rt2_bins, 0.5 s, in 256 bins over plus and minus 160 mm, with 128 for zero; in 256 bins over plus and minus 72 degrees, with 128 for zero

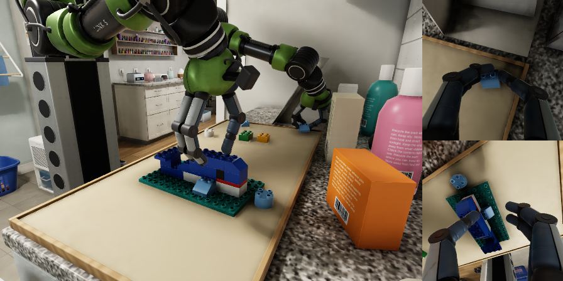R 616 -280 119, 0 0 -100, -36 -93 0, 43, tips 0 -31 145, 12 29 147, -12 30 146. L 681 297 40, -24 46 -86, 97 20 -16, 15, tips 0 16 143, 12 -6 142, -12 -25 148. Base. Camera 788 -609 251, -45 84 -30, 88 47 0

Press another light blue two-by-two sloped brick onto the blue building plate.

0 128 128 128 128 128 128 167 128 128 128 128 128 128 128 128 128 100 70 151 128 129 123 249 128 133 130 128 125 129 128 125 129 128 128 128
